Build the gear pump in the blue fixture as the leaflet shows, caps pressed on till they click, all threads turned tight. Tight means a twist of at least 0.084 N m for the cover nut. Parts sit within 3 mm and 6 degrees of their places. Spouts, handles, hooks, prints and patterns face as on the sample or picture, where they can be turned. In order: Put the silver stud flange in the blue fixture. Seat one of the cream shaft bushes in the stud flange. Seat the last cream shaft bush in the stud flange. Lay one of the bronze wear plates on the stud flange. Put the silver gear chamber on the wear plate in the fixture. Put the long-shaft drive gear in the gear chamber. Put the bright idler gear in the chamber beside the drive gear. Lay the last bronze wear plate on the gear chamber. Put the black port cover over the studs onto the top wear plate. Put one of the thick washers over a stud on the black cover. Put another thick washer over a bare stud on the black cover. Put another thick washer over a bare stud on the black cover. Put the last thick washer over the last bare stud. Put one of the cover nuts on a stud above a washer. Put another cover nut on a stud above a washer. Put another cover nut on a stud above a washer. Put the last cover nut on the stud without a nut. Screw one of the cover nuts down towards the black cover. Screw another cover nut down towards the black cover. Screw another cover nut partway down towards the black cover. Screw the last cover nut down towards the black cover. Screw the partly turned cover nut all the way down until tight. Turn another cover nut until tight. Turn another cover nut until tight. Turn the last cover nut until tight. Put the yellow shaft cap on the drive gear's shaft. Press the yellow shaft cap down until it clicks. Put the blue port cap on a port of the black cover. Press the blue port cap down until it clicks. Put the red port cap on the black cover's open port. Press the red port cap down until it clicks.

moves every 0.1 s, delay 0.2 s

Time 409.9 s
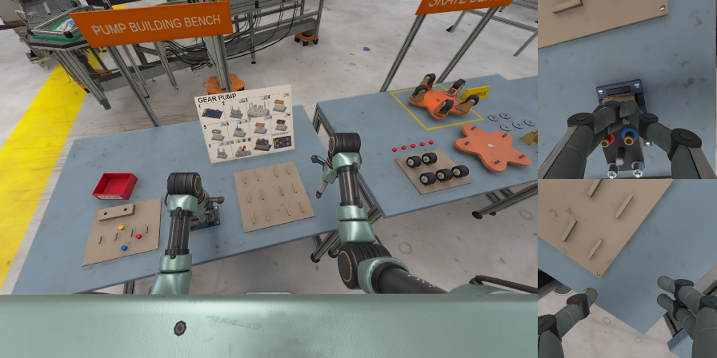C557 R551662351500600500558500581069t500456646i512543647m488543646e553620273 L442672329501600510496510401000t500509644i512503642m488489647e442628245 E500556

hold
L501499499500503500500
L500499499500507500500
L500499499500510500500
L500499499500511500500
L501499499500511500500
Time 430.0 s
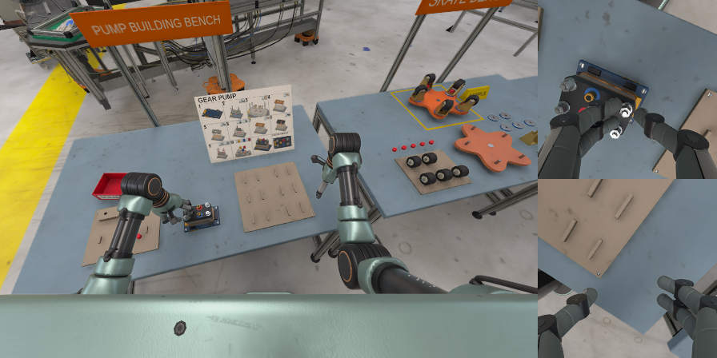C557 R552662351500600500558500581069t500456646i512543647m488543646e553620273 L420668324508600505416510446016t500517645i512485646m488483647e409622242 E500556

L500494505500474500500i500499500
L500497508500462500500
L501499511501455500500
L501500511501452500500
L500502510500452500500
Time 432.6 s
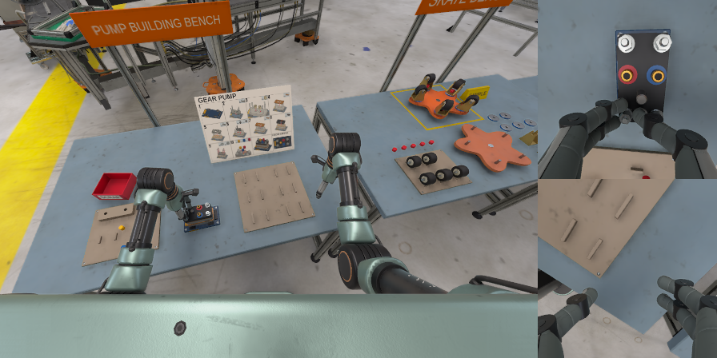C557 R551662351500600500558500581069t500456646i512543647m488543646e553620273 L420672333498599510518510402008t500514645i512494647m488485647e418625248 E500556

Lt500501501m500499500
Lt500496499i500502500m500506498
Lt500485492i500512494m500514494
Lt500479489i500516491m500519492
Lt500482490
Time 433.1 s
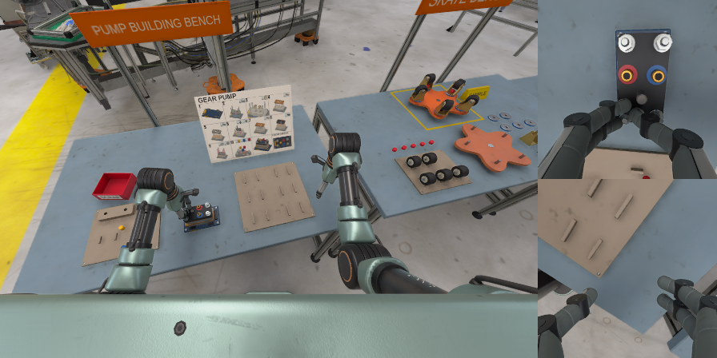C557 R551662351500600500558500581069t500456646i512543647m488543646e553620273 L420672333498599510518510402000t500509644i512499645m488489646e419625248 E500556

Li500511494
Lt500483491i500510495m500519492
hold
hold
L500499500500503500500
L500499499500508500500
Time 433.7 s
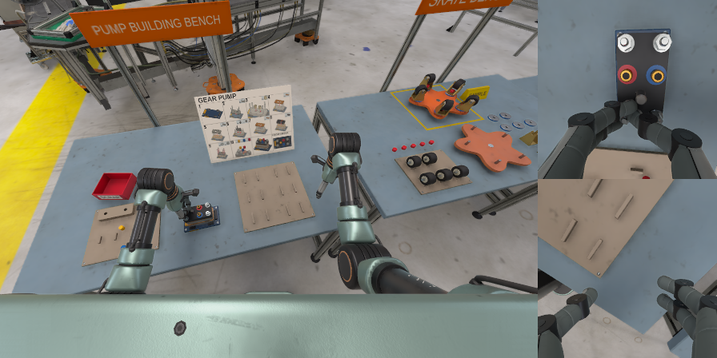C557 R551662351500600500558500581069t500456646i512543647m488543646e553620273 L420672333498599510518510402000t500508644i512503643m488488647e419625248 E500556

L500499499500513500500
L500499499500515500500
L500499498500515500500
L500499498500515500500
L500499499500515500500
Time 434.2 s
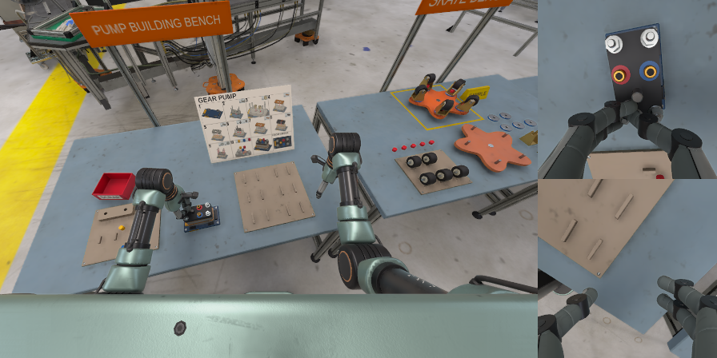C557 R552662351500600500558500581069t500456646i512543647m488543646e553620273 L420672333500599510498510401000t500508644i512503643m488488647e417625248 E500556

L500499499500515500500m500520490
L500499499500515500500
L500499498500515500500
L500499498500515500500
L500499499500515501500
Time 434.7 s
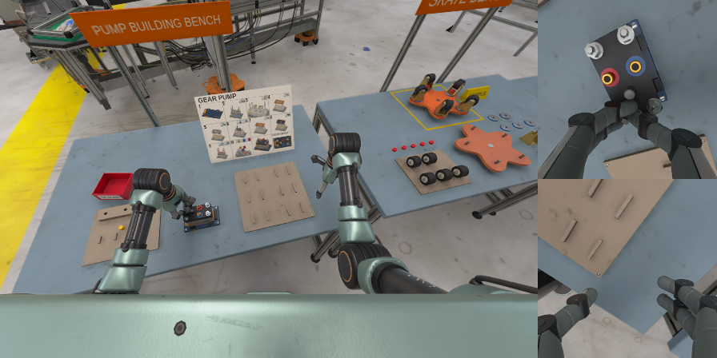C557 R552662351500600500558500581069t500456646i512543647m488543646e553620273 L419672332503599510472510405000t500508644i512503643m488488647e415624248 E500556

L500499499500514500500
L500499499500514500500
L500499498500515500500
L500499498500515500500
L500499499500515500500
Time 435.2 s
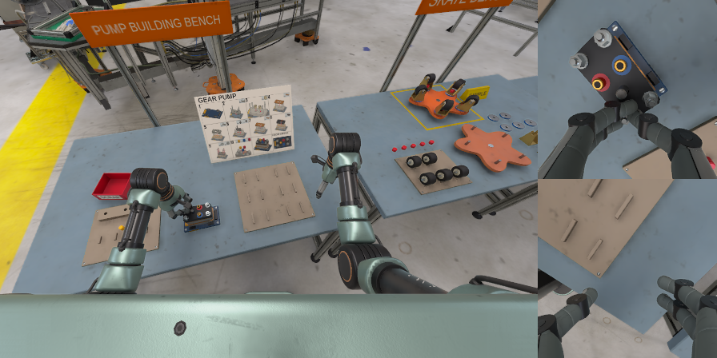C557 R552662351500600500558500581069t500456646i512543647m488543646e553620273 L419672332505599509446510417000t500508644i512503643m488488647e414624248 E500556

L500499499500515500500
L500499499500515500500
L500499499500515500500
L500499499500515500500
L500499499500515500500
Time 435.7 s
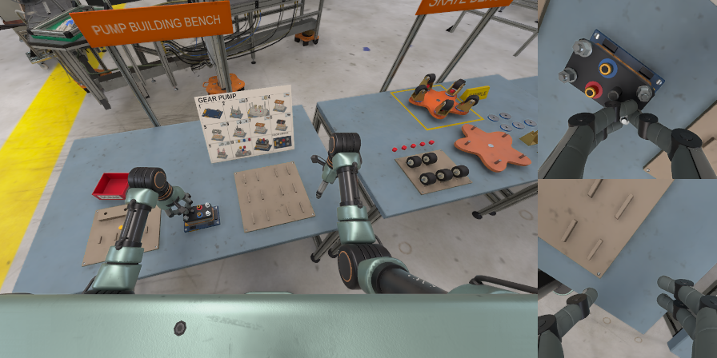C557 R552662351500600500558500581069t500456646i512543647m488543646e553620273 L419672332508599507426510434000t500509644i512503643m488488647e413623249 E500556

L500499499500515501500
L500499499500515501500
L500499498500515500500
L500499499500515500500
L500499499500514500500
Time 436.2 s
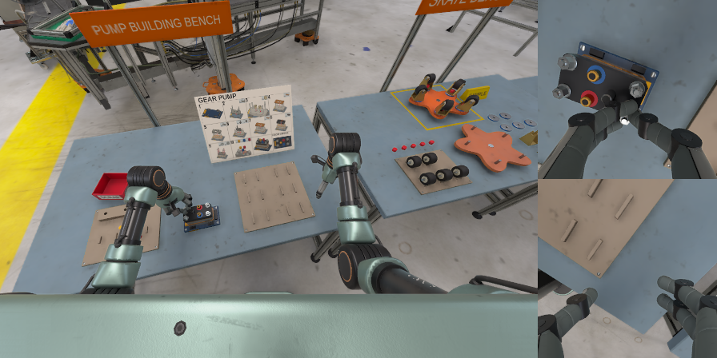C557 R552662351500600500558500581069t500456646i512543647m488543646e553620273 L418672332509599505411510456000t500508644i512503643m488488647e412623250 E500556

L501499499500515500500
L500499499500515500500
L500499499500515500500
L500499499500515500500
L500499499500515500500
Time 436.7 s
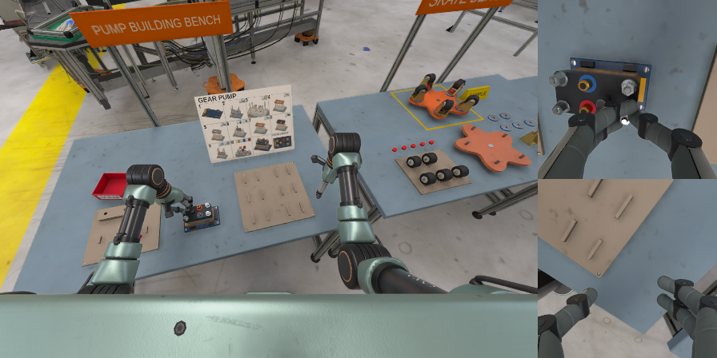C557 R552662351500600500558500581069t500456646i512543647m488543646e553620272 L418672332510599502402510481000t500509644i512503643m488488646e412622251 E500556

L501499499500511500500
L501499499500506501500
hold
L501498498500500500500
Lt500483492m500521490
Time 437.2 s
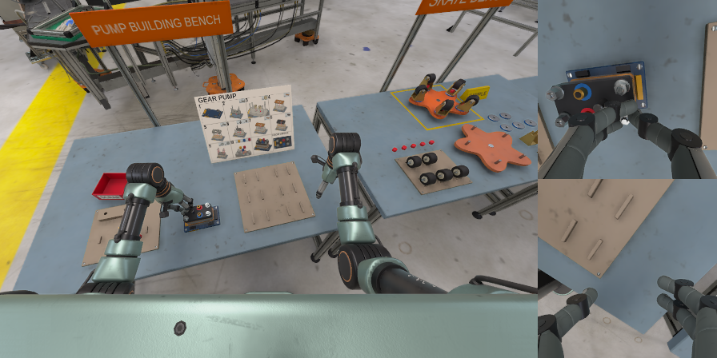C557 R552662351500600500558500581069t500456646i512543647m488543646e553620272 L418672332510600501401510494000t500509644i512503643m488488646e412622252 E500556

hold
L501499499
L501499499500503500500
L500499499500508500500
L500499499500513500500
L500499499500514501500
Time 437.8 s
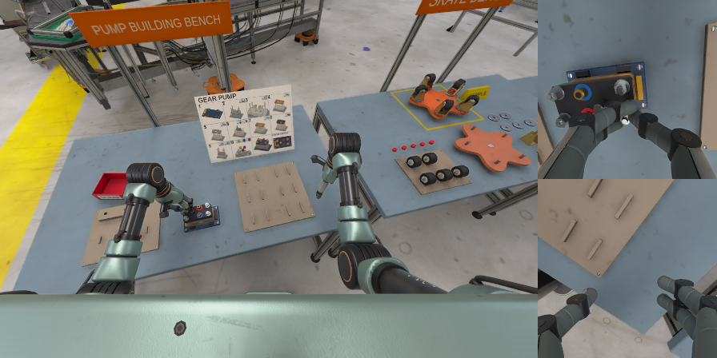C557 R552662351500600500558500581069t500456646i512543647m488543646e553620273 L418672332510599500401510499000t500509644i512503643m488489646e412622252 E500556

L500499499500515501500
L500499499500515500500
L500499499500515500500
L500499499500514500500
L500499499500514500500
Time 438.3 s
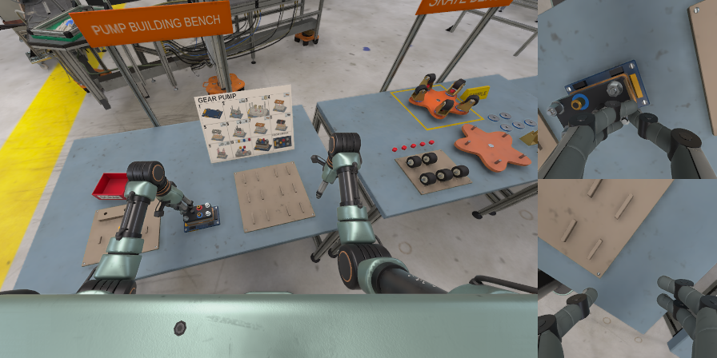C557 R552662351500600500558500581069t500456646i512543647m488543646e553620272 L417672332510600498403510524000t500509644i512503643m488489646e412622254 E500556

L500499499500515500500
L500499499500513500500
L500499499500508500500
L501499499500506500500
L501499499500505500500
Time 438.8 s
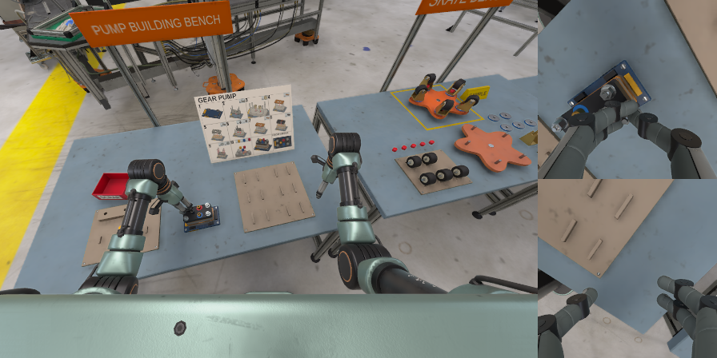C557 R552662351500600500558500581069t500456646i512543647m488543646e553620272 L417672332509599496411510544000t500509644i512503643m488489646e413622255 E500556

L500499499500499500500
hold
hold
hold
hold
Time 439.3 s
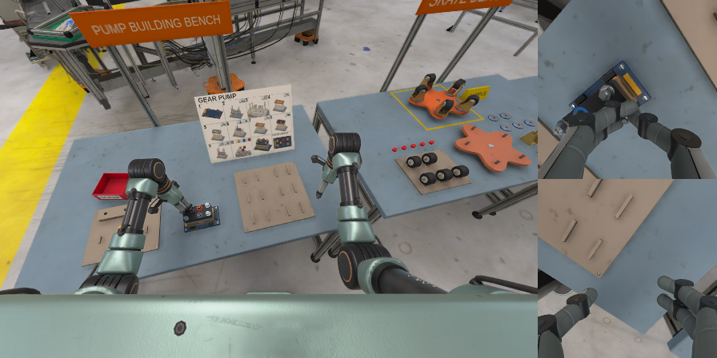C557 R551662351500600500558500581069t500456646i512543647m488543646e553620272 L417672332509599495411510545000t500509644i512503643m488489646e413622256 E500556

L501499499500501500500t500482490i500510494m500522489
L501499499500504500500
L500499499500508500500
L500499499500511501500
L501499499500511501500
L501499499501509500500
L500499499501506500500
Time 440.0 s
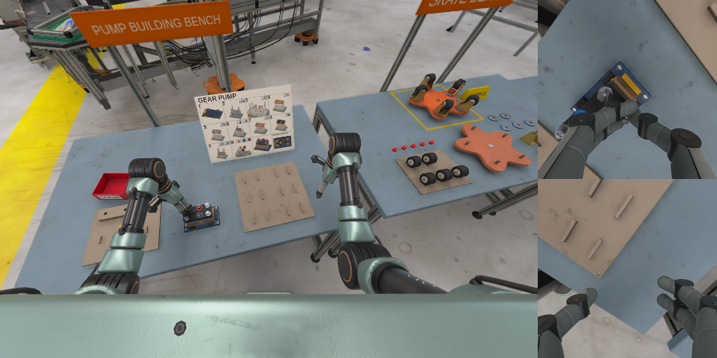C557 R552662351500600500558500581069t500456646i512543647m488543646e553620272 L417672333508600494417510555000t500509644i512503643m488489646e414622257 E500556

L500499499500505500500
L501499499500498500500
hold
hold
hold
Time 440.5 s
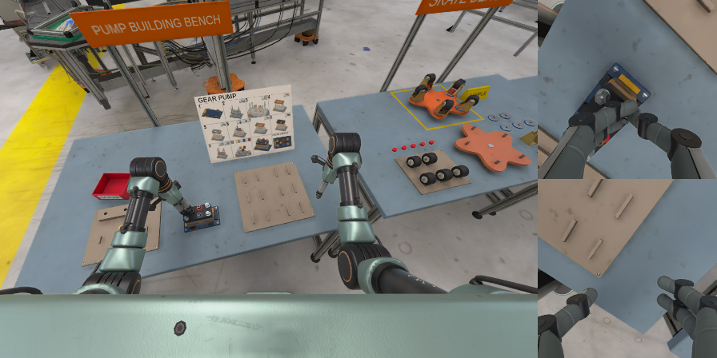C557 R551662351500600500558500581069t500456646i512543647m488543646e553620272 L417672333508599494420510559000t500509644i512503643m488489646e414622257 E500556

hold
L501499500t500491496i500505497m500512495
L501499501t500499500i500501500m500501500
L501498501t500501500i500498500m500499500
L501497500t500503500i500497500m500497500
L502493500t500503499i500496499m500496499
L501489499t500503500i500490501m500496500
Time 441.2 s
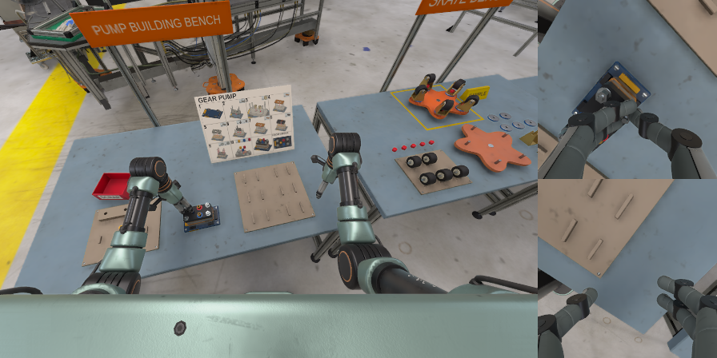C557 R552662351500600500558500581069t500456646i512543647m488543646e553620273 L417672333508599494420510559000t500511645i512501644m488487647e414622257 E500556

Lt500503500i500487502m500497500
L500496498t500503501i500488503m500501500
hold
Li500496501
L500499499500497500500t500503500i500496500m500499500
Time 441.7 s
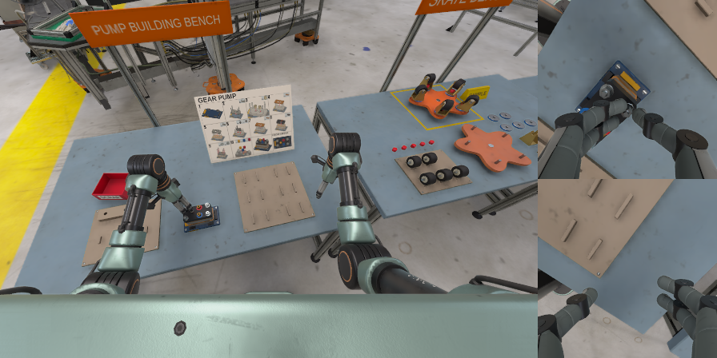C557 R552662351500600500558500581069t500456646i512543647m488543646e553620273 L417669333508599494420510559012t500515645i512487646m488484647e413622257 E500556

L500497498500477500500m500498500
L500496497500455501500t500502500i500497500
L501497496500443501500
L502498496500442500500
L503499497500440500500
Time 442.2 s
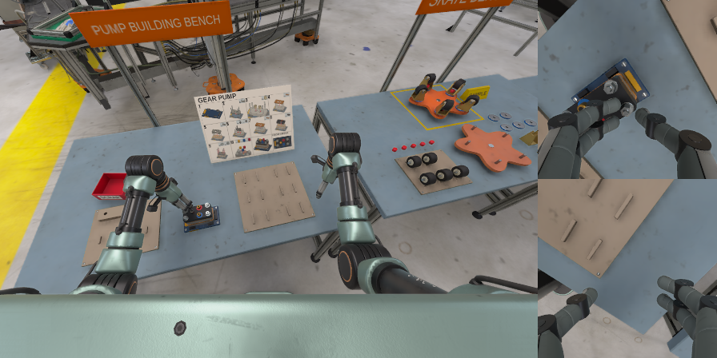C557 R552662351500600500558500581069t500456646i512543647m488543646e553620272 L417668333509600499401509513018t500518645i512483646m488483647e412622254 E500556

L503499498500440500500
L504499498501440500500
L504499499501440500500
L504499499501440500500
L503500500500444500500
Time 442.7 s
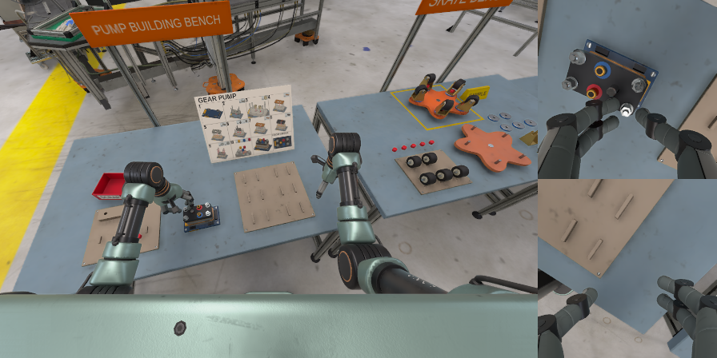C557 R552662351500600500558500581069t500456646i512543647m488543646e553620272 L419668332506600507432510427018t500518645i512483646m488483647e413623249 E500556

L502504500500464500500
L501509500500484500500
L500508499500494500500
L500504499500495500500
hold
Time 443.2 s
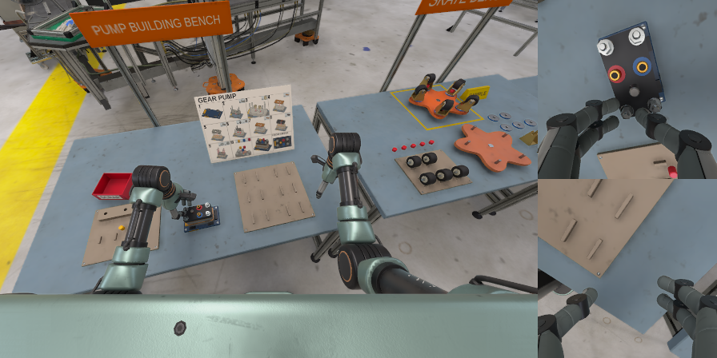C557 R551662351500600500558500581069t500456646i512543647m488543646e553620273 L419671333500600510491510401018t500518645i512483646m488483647e417625248 E500556

Lt500501501
hold
hold
L502500499501497500500t500499500i500501500m500501500
L503501499501495500500t500494498i500505499m500505499
Lt500487495i500510497m500511497
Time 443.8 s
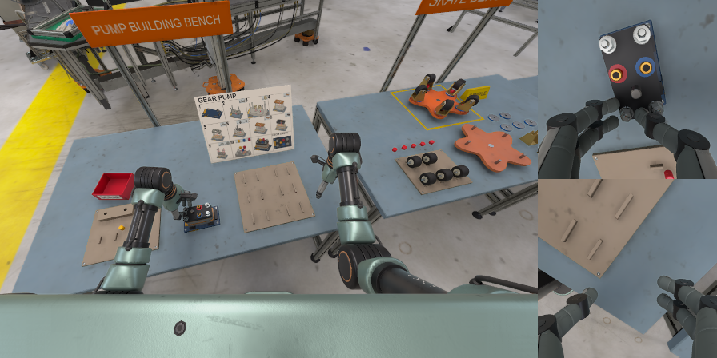C557 R552662351500600500558500581069t500456646i512543647m488543646e553620272 L420671333500599510496510401015t500516645i512483646m488483646e417625248 E500556

L501499498500499500500t500481491i500515494m500516494
L500499499t500483491i500514494m500516493
Lt500487494i500508497m500514494
Lm500516494
Li500502500
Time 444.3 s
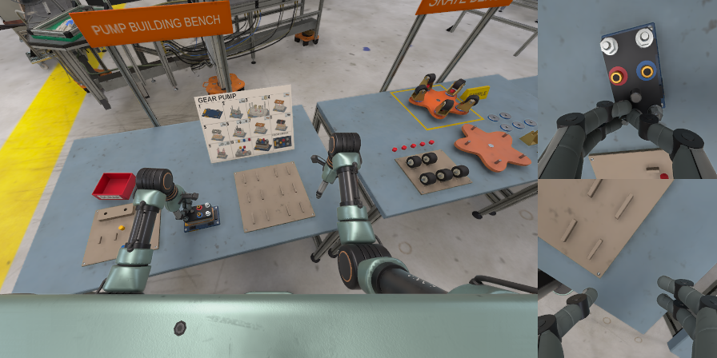C557 R551662351500600500558500581069t500456646i512543647m488543646e553620273 L420672333500599510498510401000t500508643i512498641m488487646e418625248 E500556

Lt500487494i500503499m500517493
Lt500486493i500504499m500518493
Lt500485493
Lm500519492
L500499499500502500500t500483491i500505498m500520491
L500499499500506500500t500482491i500506498m500521491
L500499499500510500500i500506497
L500499499500511500500m500521490
L500499499500511500500
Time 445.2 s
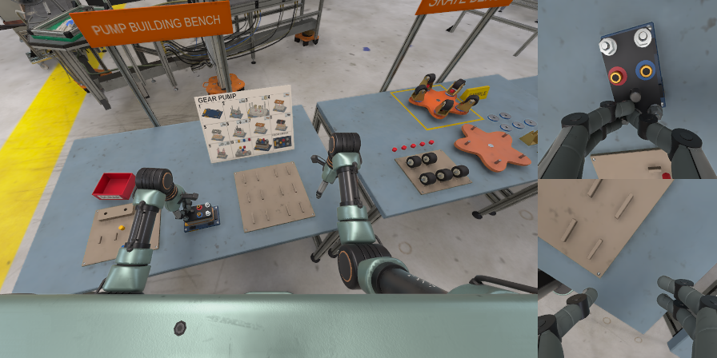C557 R551662351500600500558500581069t500456646i512543647m488543646e553620273 L420672333500599510492510401000t500508643i512500642m488487646e417625248 E500556

L500499499500512500500
L500499499500512500500
L500499499500512500500
L500499499500511500500
L500499499500511500500
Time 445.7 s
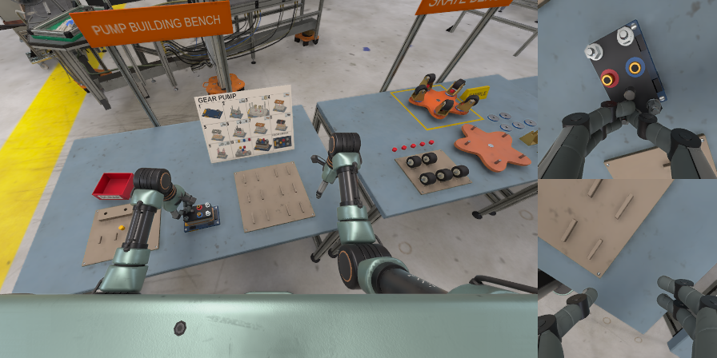C557 R552662351500600500558500581069t500456646i512543647m488543646e553620273 L420672332502599510473510404000t500508644i512500641m488487647e416624248 E500556

L500499499500509500500
hold
hold
hold
L501499500500502500500
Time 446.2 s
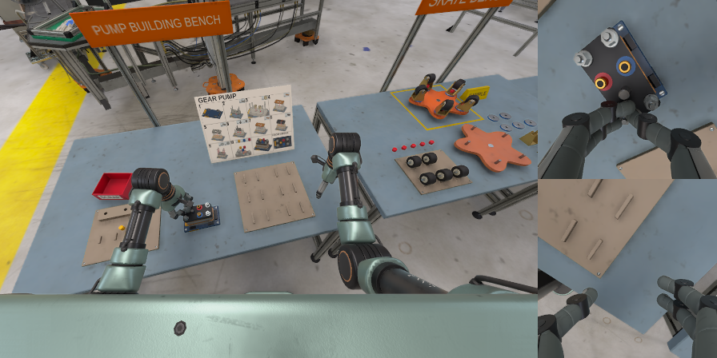C557 R552662351500600500558500581069t500456646i512543647m488543646e553620273 L419672332504599509460510409000t500508644i512500641m488487647e415624248 E500556

L500499500500504500500
L500499499500506500500
L500499499500507500500
L501499499500505500500m500522489
L501499500500503500500
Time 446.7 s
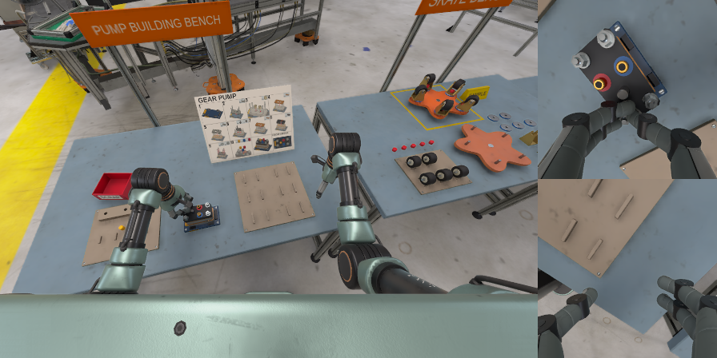C557 R551662351500600500558500581069t500456646i512543647m488543646e553620273 L419672332504600509454510412000t500508644i512500641m488487646e415624248 E500556

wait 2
Lt500486493i500504498m500517493
Lt500495498i500501499m500506498
Lt500501500i500499500m500499500
Lt500502500i500498500m500498500
Lt500503500i500497500m500497500
Lt500503500i500495501m500496500
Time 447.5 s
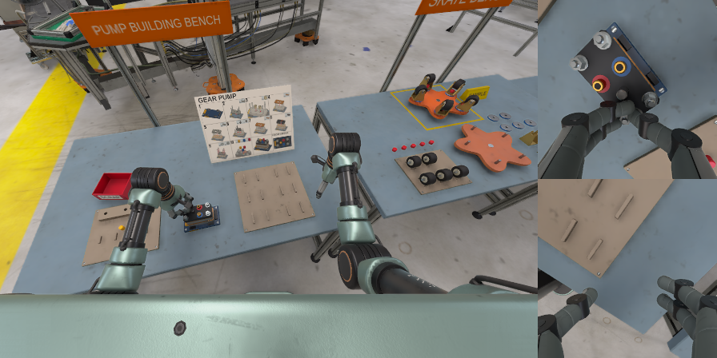C557 R551662351500600500558500581069t500456646i512543647m488543646e553620273 L420672332505600509451510413001t500510644i512499642m488485647e415624248 E500556

Lt500506501i500490503m500496500
Lt500507501i500489504m500499500
Li500490504
L500499498t500503501
Li500496501
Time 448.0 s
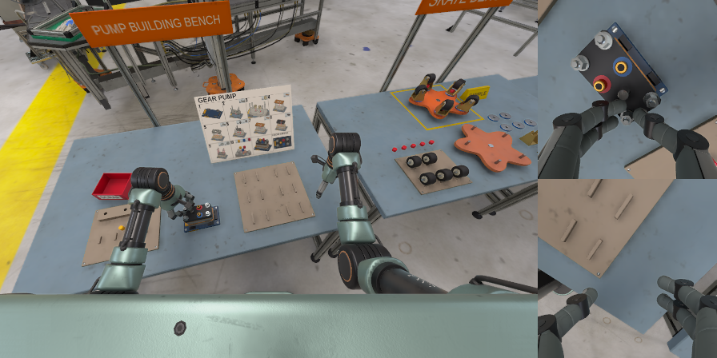C557 R552662351500600500558500581069t500456646i512543647m488543646e553620273 L420672332504600509451510413015t500517645i512488645m488482647e415624248 E500556

hold
L500499499i500498500
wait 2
L500493499
L499486499500499500500t500502500i500498500m500498500
L492480498498498501500
L481481496495496502500
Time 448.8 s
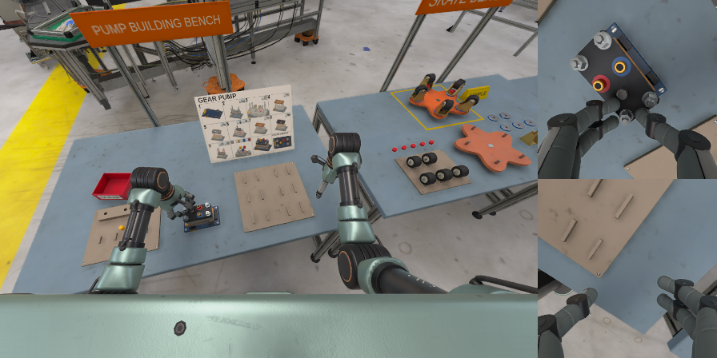C557 R551662351500600500558500581069t500456646i512543647m488543646e553620273 L419670332504600509451510413018t500518646i512483646m488483647e414624248 E500556

L462490493496491502500
L445503489498488501500
L437513487499487500500
L437515487500487500500
L437517487500487500500
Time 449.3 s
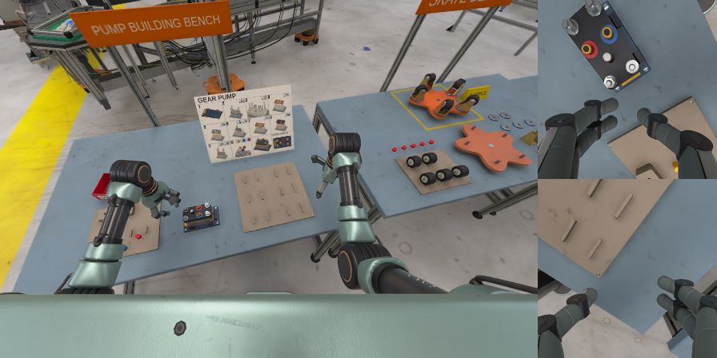C557 R551662351500600500558500581069t500456646i512543647m488543646e552620272 L402666329501600504463504407022t500520646i512481646m488481647e395615246 E500556

L439516488500487500500
L438517488500486500500
L440517488501487501500
L445516489501489501500
L453514490500490501500
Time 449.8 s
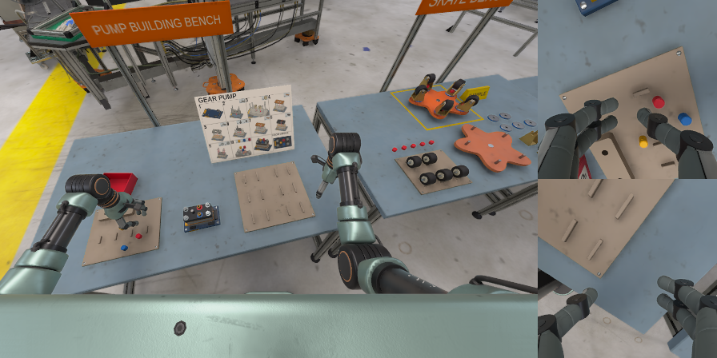C557 R552662351500600500558500581069t500456646i512543647m488543646e553620273 L370675323501600504486504401022t500520646i512481646m488481647e381603243 E500556

L470512494500493500500
L487510497
L498506498
L501501499500500501500
hold
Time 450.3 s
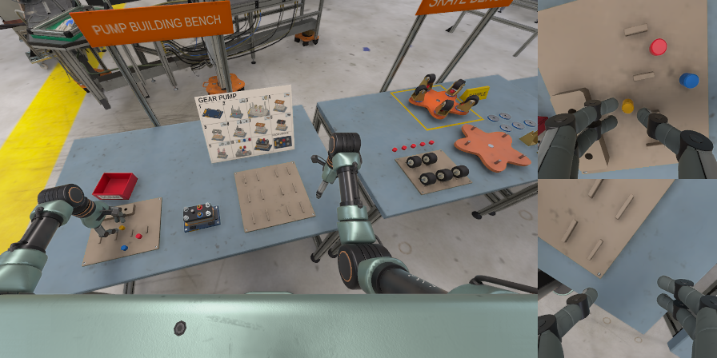C557 R552662351500600500558500581069t500456646i512543647m488543646e553620273 L353683320501600504498504400022t500520646i512481646m488481647e380602246 E500556

hold
hold
hold
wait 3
L501503498
L501508497
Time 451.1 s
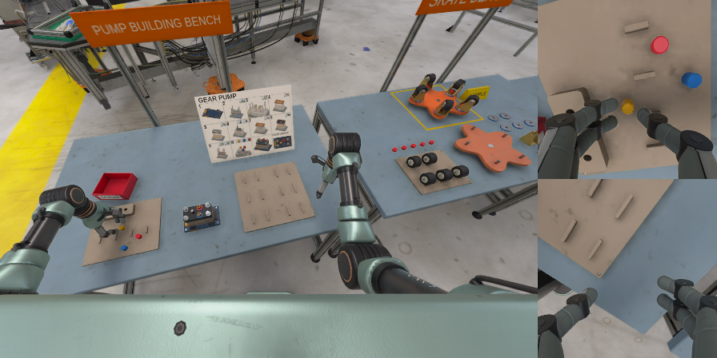C557 R552662351500600500558500581069t500456646i512543647m488543646e553620273 L353683320500600504498504400022t500520646i512481646m488481647e380602246 E500556

L501510498
L501509499
L501505499
hold
hold
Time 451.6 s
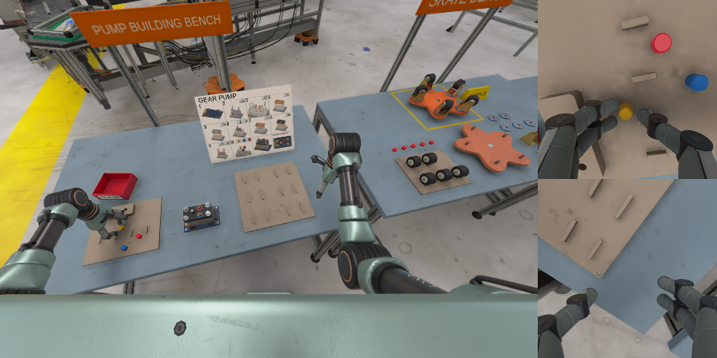C557 R552662351500600500558500581069t500456646i512543647m488543646e553620273 L353687320500600504498504400022t500520646i512481646m488481647e382604248 E500556

Lt500495500i500505500m500506500
hold
Lt500495500
Lt500495500i500505500m500506500
Lt500495500i500505500m500506500
Lt500497500i500505500m500506500
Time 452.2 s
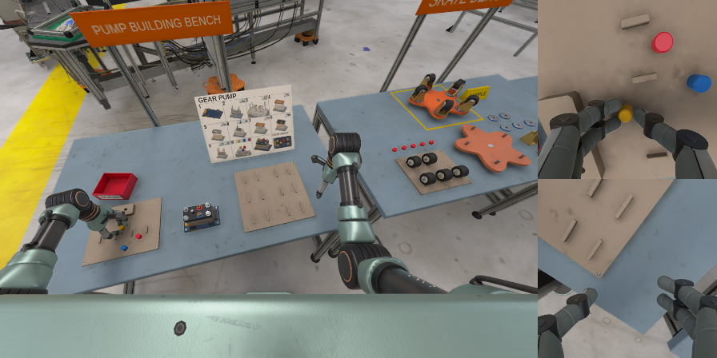C557 R552662351500600500558500581069t500456646i512543647m488543646e553620273 L353688320500600504498504400011t500514646i512486646m488487647e382604248 E500556

Lt500498499i500501500m500503499
Lt500493497i500503498m500505497
Lt500489495i500506497m500507496
Lt500488494i500508496m500508496
Lt500489495i500508497m500509497
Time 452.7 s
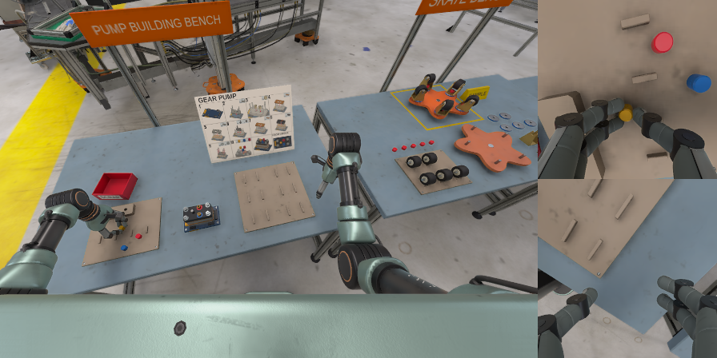C557 R552662351500600500558500581069t500456646i512543647m488543646e553620273 L353688320500600504498504400007t500513646i512488647m488489647e382604248 E500556

hold
hold
L501493499m500509496
L502487499
L509482500
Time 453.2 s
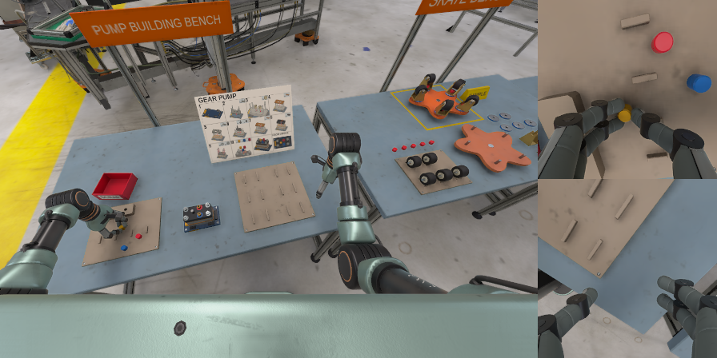C557 R552662351500600500558500581069t500456646i512543647m488543646e553620273 L353687320500600504498504400006t500512645i512489646m488490647e382604247 E500556

L520481501500502500500
L535481503500503500500
L547481505500504500500
L555481506500505500500
L559481507500505500500
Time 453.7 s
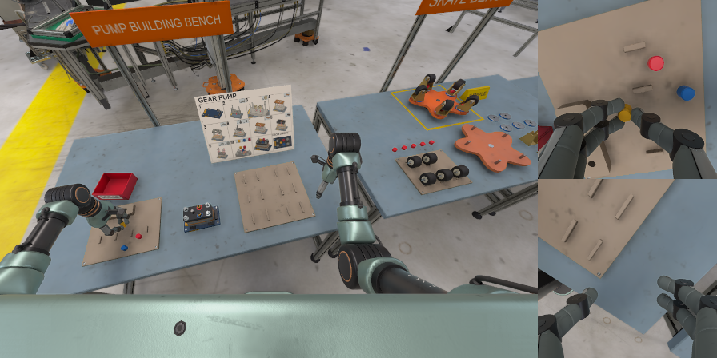C557 R552662351500600500558500581069t500456646i512543647m488543646e553620273 L365678322500600504495504400005t500512645i512489646m488490647e381603243 E500556

L559481507500505500500
L561480507500505500500
L561480507500505500500
L561480507500505499500
L560482507500506499500
